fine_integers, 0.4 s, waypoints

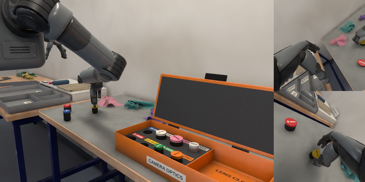R 496 174 61, 1 0 -100, 50 86 0, 53, tips 17 12 124, 27 82 125, 6 82 125, -13 41 67. L 408 455 318, 1 1 -100, -100 1 -1, 96, tips 17 13 122, 29 -106 123, 6 -107 125, -18 -107 121. Camera -159 -885 397, 67 71 -21, 73 -68 0
49572,17439,6073,8199,30262,42,5334,1652,1181,12386,2672,8165,12482,560,8165,12486,-1314,4055,6656,40813,45517,31806,-22034,22280,2,9600,1686,1263,12196,2906,-10596,12349,560,-10688,12460,-1799,-10703,12099

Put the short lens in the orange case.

49533,17508,3786,8334,30224,45,5266,1665,1228,12383,2637,8199,12480,560,8122,12488,-1333,4053,6666,40829,45504,31837,-22219,22218,1,9600,1683,1261,12197,2906,-10596,12350,560,-10687,12460,-1799,-10704,12098
